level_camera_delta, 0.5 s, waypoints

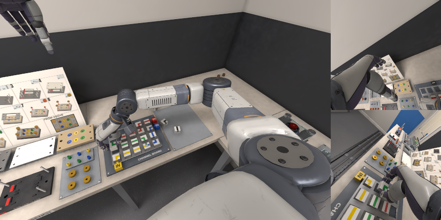R -222 511 294, 0 100 0, -92 0 -40, 24, tips 15 27 124, 23 66 125, 6 65 126, -10 42 58, -21 41 52. L -325 136 394, 0 100 0, 61 0 -79, 96, tips 15 12 123, 21 -106 124, 4 -106 125, -13 -107 122, -28 -104 102. Base. Camera 1431, 0 71 70, 100 0 0

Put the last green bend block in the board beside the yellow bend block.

R500515500500497500485t500507498i500498499m500496499r500500500l501499501 L501500500 B500500500
